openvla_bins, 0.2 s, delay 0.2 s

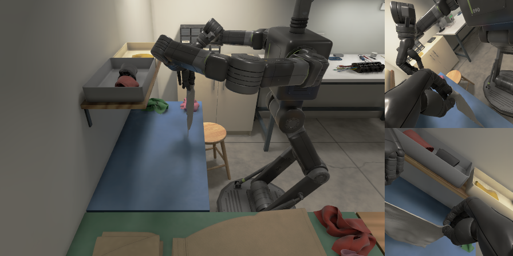R -25 -275 1144, -9 91 41, -99 -5 -10, 0, tips 16 42 123, 21 55 125, 4 50 125, -13 48 122, -28 50 109. L -13 -168 982, 13 80 58, -42 58 -70, 0, tips 15 -43 123, 21 -55 126, 4 -54 125, -13 -49 122, -28 -51 109. Base. Camera 1538, 0 -84 -55

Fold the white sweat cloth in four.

130 130 129 126 130 129 0 128 128 128 128 128 128 128 128 128 128 128 128 128 128 128 130 130 129 126 109 113 0 128 128 128 128 128 128 128 128 128 128 128 128 128 128 128 128 128 128
